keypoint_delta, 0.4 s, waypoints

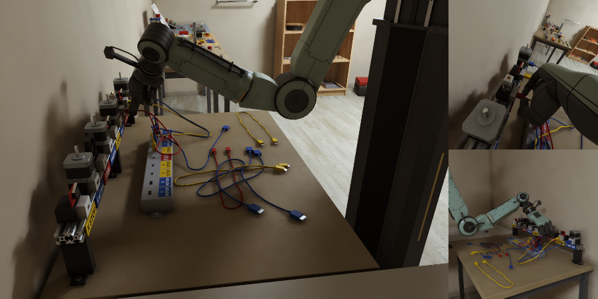R -262 334 940, -34 94 -2, -9 -1 100, 0, tips 20 45 128, 24 69 131, 8 54 76, -14 52 67. Base. Camera 434, 0 43 90, 100 1 0

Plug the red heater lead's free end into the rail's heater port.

R502501499500500500500500500t500499500i500501500m500500501r500500500 B500500500
